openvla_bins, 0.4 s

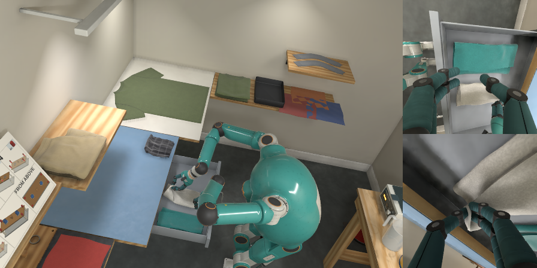R -160 310 2070, -69 50 53, 45 86 -23, 0, tips 0 -9 146, 12 6 147, -12 5 148. L 1 401 1860, -33 70 63, -93 -35 -10, 36, tips 0 27 145, 12 -26 146, -12 -26 146. Base. Camera 2351, 13 -75 -64

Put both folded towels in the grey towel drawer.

126 129 134 159 106 97 0 128 128 128 128 128 128 128 128 128 128 128 128 128 128 128 74 128 128 128 128 128 128 128 128 128 128 128 128
